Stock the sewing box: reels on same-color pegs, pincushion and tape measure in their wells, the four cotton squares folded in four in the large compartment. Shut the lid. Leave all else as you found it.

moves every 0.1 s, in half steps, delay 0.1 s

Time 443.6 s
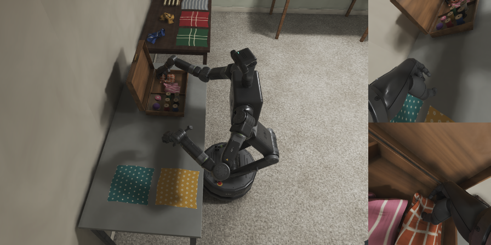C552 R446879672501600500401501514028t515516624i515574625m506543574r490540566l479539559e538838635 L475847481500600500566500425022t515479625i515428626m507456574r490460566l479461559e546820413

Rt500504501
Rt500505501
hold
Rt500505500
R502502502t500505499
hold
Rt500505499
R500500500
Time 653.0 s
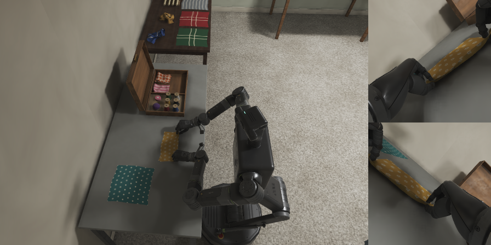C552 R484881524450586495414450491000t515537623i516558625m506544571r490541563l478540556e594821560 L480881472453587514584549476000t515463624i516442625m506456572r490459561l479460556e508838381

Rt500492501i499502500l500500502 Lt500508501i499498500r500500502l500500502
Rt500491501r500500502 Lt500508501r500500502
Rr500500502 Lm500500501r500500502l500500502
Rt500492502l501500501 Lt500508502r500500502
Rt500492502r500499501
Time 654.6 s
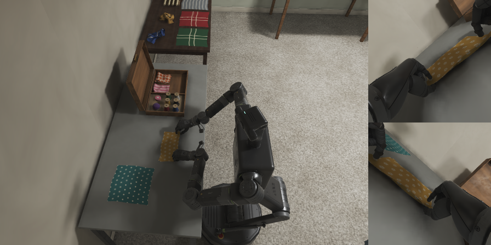C552 R486880524461592496408461491008t515531624i515563625m507544574r490540566l479539560e588810564 L482880471463592511589539475006t515468624i515437625m507456574r490460566l479461560e508837382

R514502499502500480500t500492502 L514502499494500480500e497492506
R514504499502500480500 L514502499494500482500e497492508
R514504499502500480500 L516502498494500482500e499496506
R516502498502500480500t500494501 L516502498494500482500e499498506
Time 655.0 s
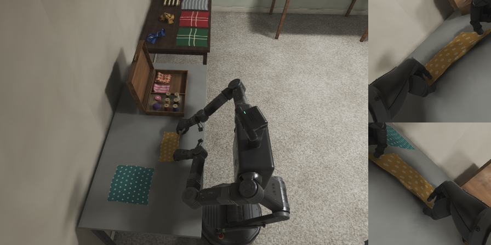C552 R489880524474597497404474490009t515529625i515563625m507544574r490540566l479539560e585806564 L485880471475597507593526473008t515470625i515437625m507456574r490460566l479461560e507836382

R518502496502500480500t499494501 L516502498494500482500
R518500496502500482500t499496501 L516500498496500482500t500505500
R514490497502498484500 L512490495496502484500
R508476497503496488500t500498500 L507476491497502488500t500502500
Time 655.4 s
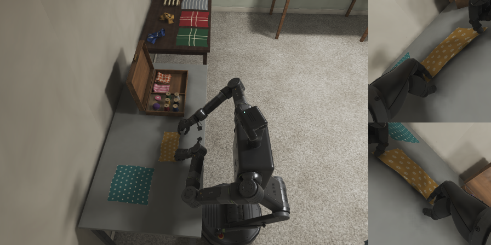C552 R493880523489599499401489490013t515525626i515563625m507544574r490540566l479539560e584804565 L489880471489599503595512472013t515475625i515437625m507456574r490460566l479461560e507836383

R504464498503494492500t500503499 L503464490497504492500t500496499
R502460498501492494500t500506498 L501462490497504494500t500494499
R500464498501492494500 L499464490497504494500t500494499
R498470498t500503499 L499470492500502496500
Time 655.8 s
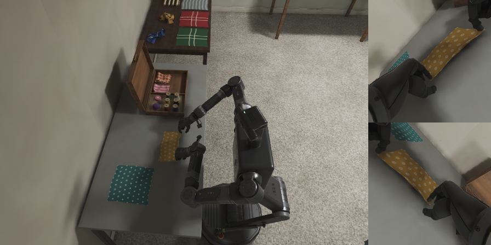C552 R494874523493600499401493485009t515529625i515563625m507544574r490540566l479539560e584800565 L490874469493600502595507470009t515471625i515437625m507456574r490460566l479461560e505833382

R498478498500496498500 L499480494500502498500
R500486498 L500486496
hold
R502496498
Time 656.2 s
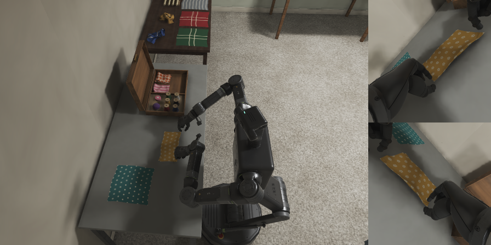C552 R494870523495600499402495483007t515531624i515563625m507544574r490540566l479539560e584799565 L489870469494600502595506469007t515469624i515437625m507456574r490460566l479461560e504831381

hold
hold
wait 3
R500500498
R498500498
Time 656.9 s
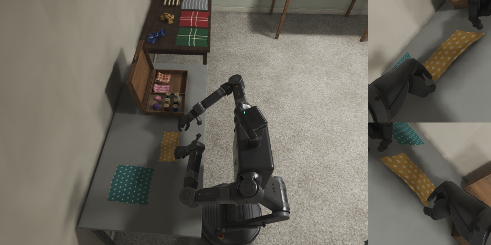C552 R494870523495600499402495483007t515531624i515563625m507544574r490540566l479539560e585799565 L489870469494600502595506469007t515469624i515437625m507456574r490460566l479461560e504831381

hold
R500498498
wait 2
R495496492t500493500i500507500 L495496492500500498500t500507500i500493500
R491492485500500498500t500490500i500510500 L491492487t500510500i500490500e493488489
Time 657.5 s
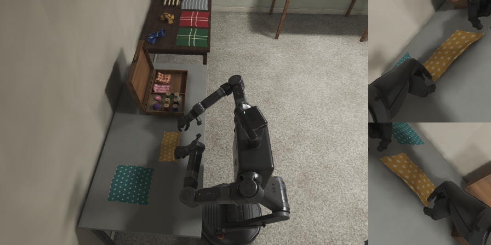C552 R493870523495600499402495483010t515530624i515564625m507544574r490540566l479539560e584800565 L489870468495600501595505469009t515470624i515436625m507456574r490460566l479461560e504831381

R479486474 L480486476500502498500
R471480465502498498500 L471480467500504498500
R462476455 L462478457500504498500
R457474450500498498500 L457474452500506498500
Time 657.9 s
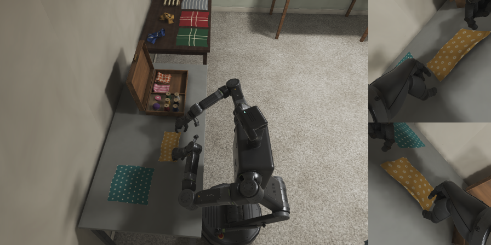C552 R488867517496600500402496482022t515521624i515573625m506544574r490540566l479539560e579810564 L483867462496600501594504467022t515479624i515427625m507456574r490460566l479461560e502828374

R455472448500498498500 L455472450500506498500
R455472446 L455472450500504498500
R455472446502498498500 L455472450500504496500
R457474446e429536467 L455472450500506496500e494472454
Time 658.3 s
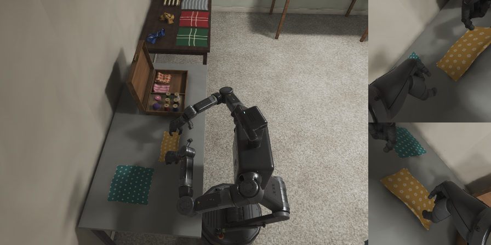C552 R477861505498600500402498481022t515521624i515573625m506544574r490540566l479539560e566822558 L473861451499600501593502463022t515479624i515427625m507456574r490460566l479461560e501824363

R457474448502498498500 L455474450e496472456
R457474448 L455476450500504498500
R455476446 L455480450500504498500
R455482446500500498500 L453482446498504498500
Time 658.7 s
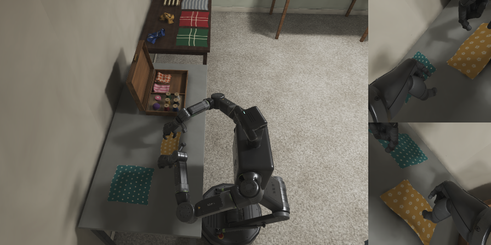C552 R468857496499600500402499480022t515521624i515573625m506544574r490540566l479539560e551827550 L464857442500600501592500460022t515479624i515427625m507456574r490460566l479461560e501819354

R453488446 L453490446
R451494446 L451494448500502500500
R451498446 L451500448
R451502448 L451504446500502500500
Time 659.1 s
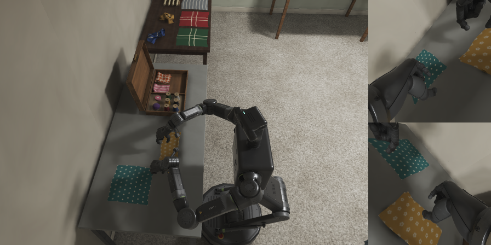C552 R457856484501600500402501480022t515521624i515573625m506544574r490540566l479539560e538830540 L452856431501600500591499459022t515479624i515427625m507456574r490460566l479461560e502817347

R451504448 L451506446500502500500
R451506448 L451508448
R451506448 L451506448e506492479
R449506449 L451506448e504490482
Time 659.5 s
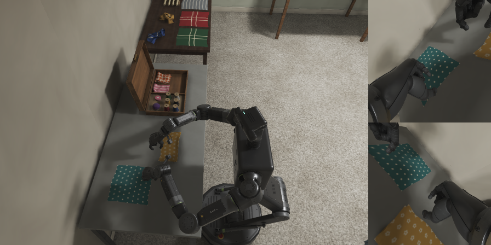C552 R446858473501600500402501480022t515521624i515573625m506544574r490540566l479539560e528832529 L442858420501600500591499458022t515479624i515427625m507456574r490460566l479461560e504816342

R449508449 L451506448500502502500
R451506448 L451508450
R451506448 L451506448
R451506450 L451506450
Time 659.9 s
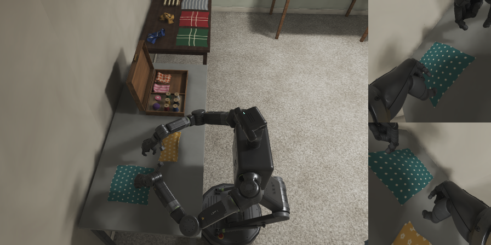C552 R436860464501600500402501480022t515521624i515573625m506544574r490540566l479539560e520831517 L432860411501600500590499457022t515479624i515427625m507456574r490460566l479461560e504815340

R451506450 L451506450500502500500
R451506452 L453506452
R458506458 L458504458
R467504465 L467502465
